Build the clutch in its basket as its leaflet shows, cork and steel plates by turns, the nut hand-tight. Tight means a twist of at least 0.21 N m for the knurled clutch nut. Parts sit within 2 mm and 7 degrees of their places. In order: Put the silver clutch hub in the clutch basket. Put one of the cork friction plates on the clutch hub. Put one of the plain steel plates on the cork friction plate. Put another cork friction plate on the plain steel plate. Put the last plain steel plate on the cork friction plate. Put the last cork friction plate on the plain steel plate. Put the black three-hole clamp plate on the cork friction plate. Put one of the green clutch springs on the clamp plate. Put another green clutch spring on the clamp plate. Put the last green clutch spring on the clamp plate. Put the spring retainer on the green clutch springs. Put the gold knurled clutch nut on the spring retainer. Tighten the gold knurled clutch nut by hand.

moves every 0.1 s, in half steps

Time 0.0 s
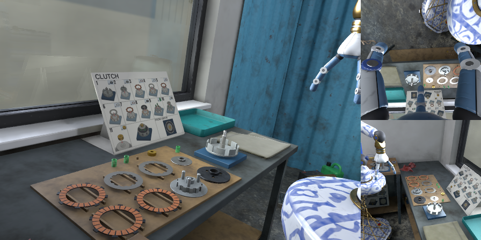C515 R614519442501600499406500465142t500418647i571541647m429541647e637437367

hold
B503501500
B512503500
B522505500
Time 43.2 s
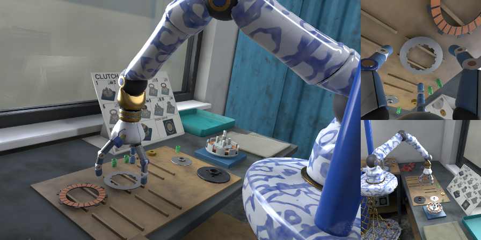C515 R477593441500600501420500559126t500429647i561535647m439535647e523475401

R500512500499500502500t500505500i497499500m503499500
R498524499t500506500m504498500
R500528500i497499500
R500526500i497498500m504498500
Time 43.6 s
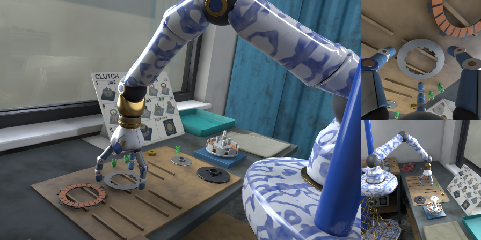C515 R477598441500600500420500559118t500434647i559534647m442533647e522478403

R500520500i497498500
R500510500t500501500i497498500m504498500
Rt500503500i497498500m504498500
Ri496498500
Rt500504500m504498500
Rt500504500i496498500m504497500
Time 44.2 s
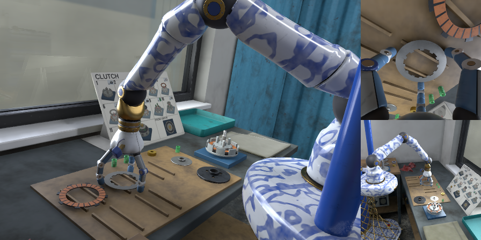C515 R477600441500600500420500559109t500436647i554531647m446531647e521479403

Rt500504500i496498500m504497500
Rt500504500i496498500m504497500
Rt500504500i500501500m501500500
Rt500501500i498499500m503499500
R500500500t500504500i493496500m507496500
R500486500t500508500i488493500m512493500
R504466502t500510500i487492500m513492500
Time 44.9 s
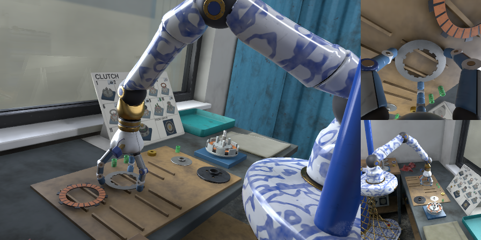C515 R477599441500600500420500559103t500439646i552530646m449529646e521479403

R513448513m513493500
R527440527498500499500
R550450548i487493500m512494500e529460519
R570464569500498500500e531464531
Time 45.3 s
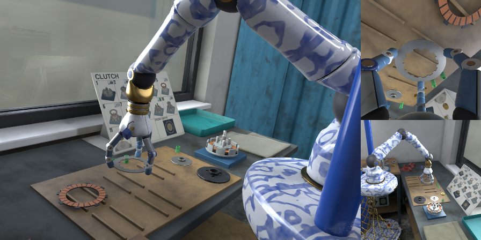C515 R483587447500600500420500559103t500439646i551529646m450529646e527470405

R582472582e534468544
R586472586
R588474587
R590474588501498498500
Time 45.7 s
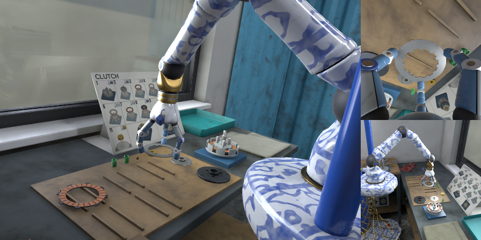C515 R499582463499600500419499559103t500439646i551530646m450529646e535463416

R590474588
R588474587501498498500
R588474587e534496544
R588474587
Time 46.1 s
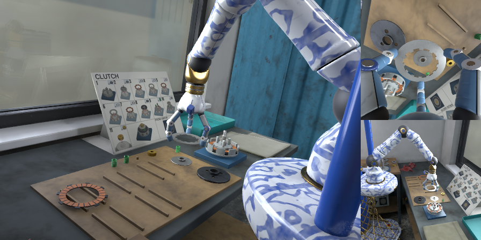C515 R521576485499600500418500557103t500439646i551530646m450529646e544460427

R588476587501498498500
R590478588
R591482586
R587486585
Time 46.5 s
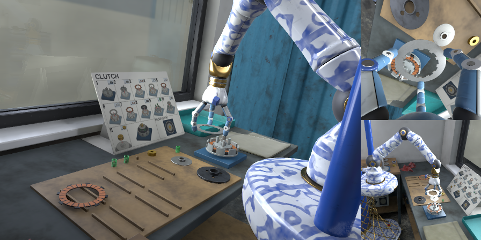C515 R541571504500600499417500556103t500439646i551530646m450529646e553462438

R577492575
R561502560e519524539
R537516537e506522528
R518524518i488492500
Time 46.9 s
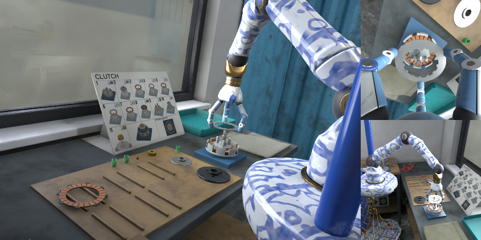C515 R554572517500600499417500556103t500439646i551530646m450529646e558467448

R506518505
hold
hold
hold
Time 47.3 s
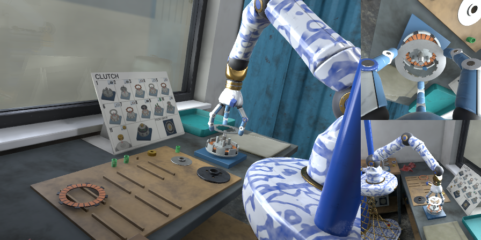C515 R555574518500600500418500557103t500439646i552529646m450529646e558468449

R500508500501498498500
R499518502
R499530502
R500536500
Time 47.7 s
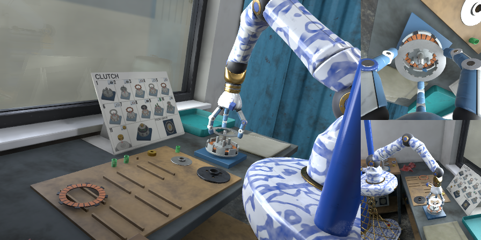C515 R555578518501600500417501556103t500439646i552529646m450529646e557470450

R500536500
R498534499
R500526500
R501518498
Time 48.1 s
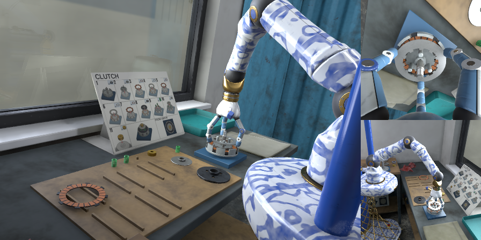C515 R554586518501600500417501556103t500439646i552529646m450529646e557474453

hold
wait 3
Rt500507500i490494500m509495500
R500498500t500502500i497498500m503498500
R500496500t500499500i501500500m499500500
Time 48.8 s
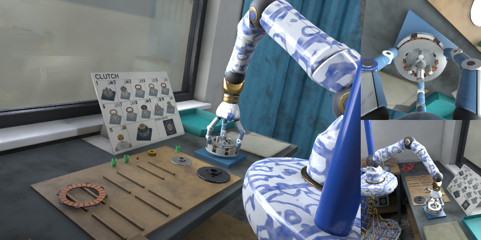C515 R554587518501600500417500556103t500439646i552529646m450529646e557474453

R500494500t500499500i501501500m499501500
Rt500498500i501501500m499501500
Rt500498500i502501500m498501500
Rt500495500i505503500m494503500
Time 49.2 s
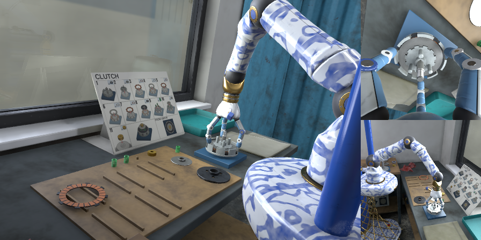C515 R554586518501600500417500556108t500436646i554530646m448530646e557474453

Rt500491500i509505500m490506500
Ri508505500m491506500
hold
Rm498501500
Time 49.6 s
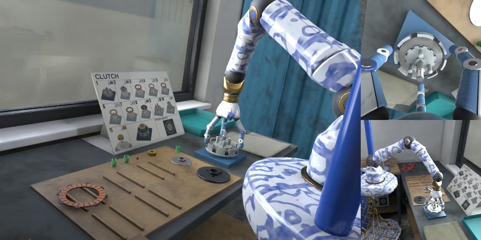C515 R554586518501600500417500556128t500428646i562536647m438536647e557474453

hold
R502498501
R500484500
R500464500
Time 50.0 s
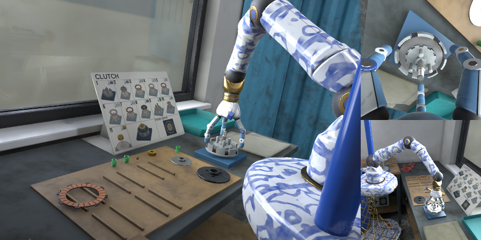C515 R555586518501600500417500556129t500427646i563536647m438536647e557473452

R491444491
R481432479
R461444458
R440468436500502500500e473466443
